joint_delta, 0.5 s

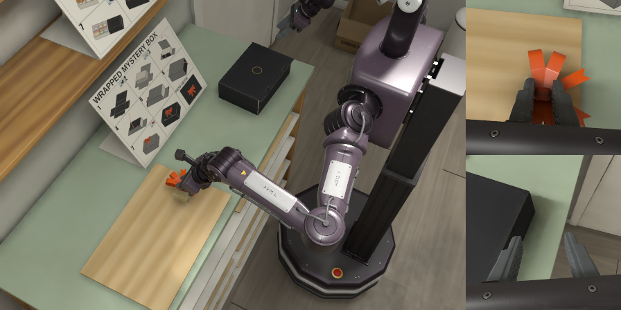R joints 102 83 -101 131 -52 -13 -70, 488 -236 1029, 58 26 -77, 41 -91 -1, 47. L joints 118 109 -116 118 -58 -15 -81, 452 475 982, 58 4 -81, 8 -100 0, 19. Torso joints 742. Base. Camera -48 1029 2192, 29 -49 -82, -86 -51 0

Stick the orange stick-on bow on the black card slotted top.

R500500500500501500500500 L525500557515421517529490 B500500500
